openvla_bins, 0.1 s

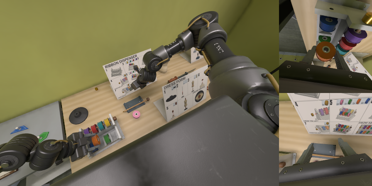R -33 -51 713, -36 21 91, 70 -59 41, 78. L -246 262 539, 42 20 88, -47 -78 41, 57. Base. Camera 737, 0 -56 -83

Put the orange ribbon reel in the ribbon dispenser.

128 128 128 129 128 128 180 128 133 136 128 128 127 106 128 128 128
